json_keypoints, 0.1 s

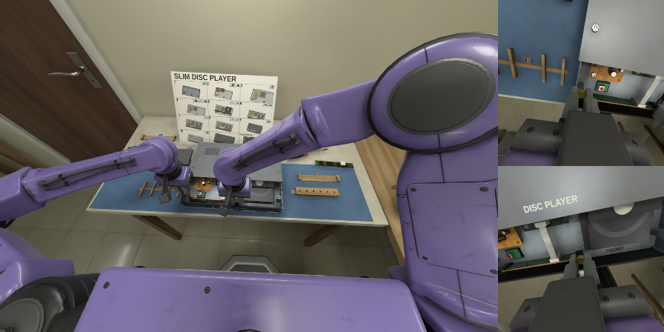R 352 53 46, 1 0 -100, -3 -100 0, 14. L 377 242 54, 1 0 -100, -3 -100 0, 14. Base. Head 2 55. Camera 120 2 589, 57 2 -82, 4 -100 0
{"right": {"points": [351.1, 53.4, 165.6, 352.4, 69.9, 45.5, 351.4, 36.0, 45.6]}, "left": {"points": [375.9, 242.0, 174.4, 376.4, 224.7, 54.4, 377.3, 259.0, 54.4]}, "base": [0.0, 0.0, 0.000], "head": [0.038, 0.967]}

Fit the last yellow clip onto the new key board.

{"right": {"points": [351.6, 53.5, 156.2, 352.3, 63.2, 36.2, 351.7, 42.9, 36.2]}, "left": {"points": [376.4, 241.3, 172.3, 376.7, 231.0, 52.3, 377.3, 251.0, 52.2]}}
